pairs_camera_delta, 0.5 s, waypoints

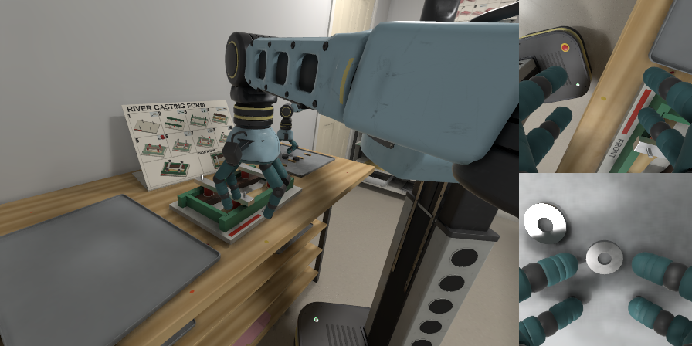R 126 -98 1210, -4 92 39, -100 -5 1, 32, tips 19 -24 109, 19 24 109, -19 24 109, -19 -24 109. L -14 50 405, -4 92 39, -95 -15 28, 56, tips 19 36 131, 19 -36 131, -19 -36 131, -19 36 131. Base. Camera 376, 4 -92 -39

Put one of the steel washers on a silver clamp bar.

R: position x=+1 y=+2 z=+0 rotation rx=+0.1 ry=+0.0 rz=+0.1 grip=-10 thumb thumb_x=+0 thumb_y=+5 thumb_z=+0 index index_x=+0 index_y=-5 index_z=+0 middle middle_x=+0 middle_y=-5 middle_z=+0 ring ring_x=+0 ring_y=+5 ring_z=+0 | L: position x=+0 y=+0 z=+0 rotation rx=+0.0 ry=+0.0 rz=-0.1 grip=+1 index index_x=+0 index_y=+0 index_z=+0 middle middle_x=+0 middle_y=+0 middle_z=+0 ring ring_x=+0 ring_y=+0 ring_z=+0 | base forward=+0 left=+0 turn_left=+0.0
